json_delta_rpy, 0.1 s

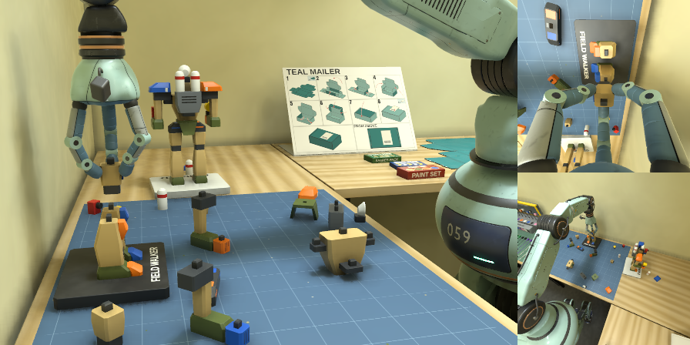R 638 -135 940, -1 -1 -100, 72 -70 0, 27, tips 0 -21 146, 19 11 146, -19 11 147. Base. Camera 776 585 1099, -45 -86 -23, -89 46 0

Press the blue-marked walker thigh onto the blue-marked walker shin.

{"arm": {"position": {"x": 1.3, "y": 0.5, "z": -1.3}, "grip": 0.09}}
